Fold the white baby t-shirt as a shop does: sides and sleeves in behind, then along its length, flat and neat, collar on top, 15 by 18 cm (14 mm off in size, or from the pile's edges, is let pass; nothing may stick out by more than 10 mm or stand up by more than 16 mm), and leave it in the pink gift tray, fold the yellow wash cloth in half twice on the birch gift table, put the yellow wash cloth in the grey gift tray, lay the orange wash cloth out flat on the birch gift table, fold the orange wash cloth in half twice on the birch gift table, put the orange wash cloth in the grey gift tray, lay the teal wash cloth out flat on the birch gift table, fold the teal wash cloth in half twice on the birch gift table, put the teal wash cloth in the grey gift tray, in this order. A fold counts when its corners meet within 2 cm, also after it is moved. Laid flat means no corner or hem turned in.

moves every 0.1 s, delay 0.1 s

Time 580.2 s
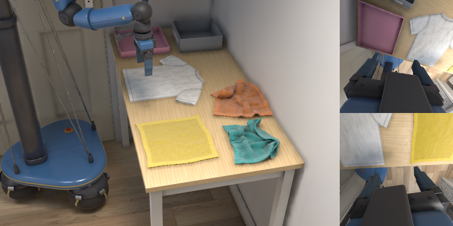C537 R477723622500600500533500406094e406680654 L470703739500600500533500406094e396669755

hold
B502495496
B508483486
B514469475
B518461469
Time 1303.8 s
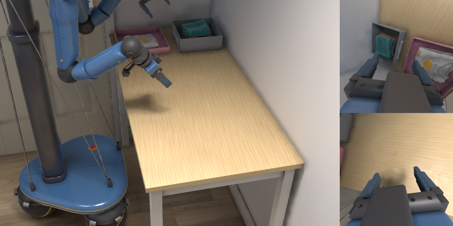C537 R494732622547579539548514413094e402726626 L490720753556582511419557484094e402727730

L496499495
R500499500
hold
hold
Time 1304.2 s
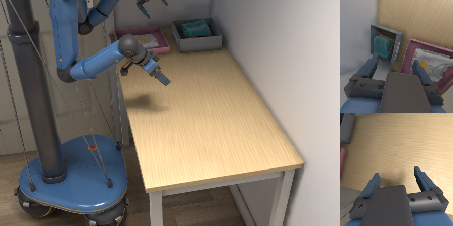C537 R493731622548578539548514414094e402726626 L489720751555583511419556483094e401727730

hold
hold
hold
hold
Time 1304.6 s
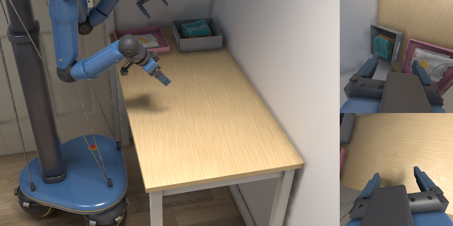C537 R493731622548578539548514414094e402726626 L489720751555583511419556483094e401727730

hold
hold
hold
hold
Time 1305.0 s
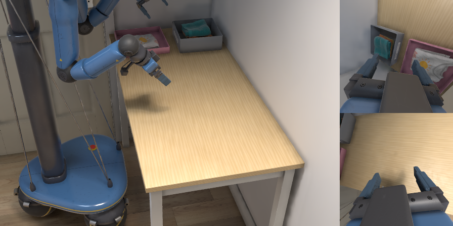C537 R493731622548578539548514414094e402726626 L489720751555583511419556483094e401727730

done
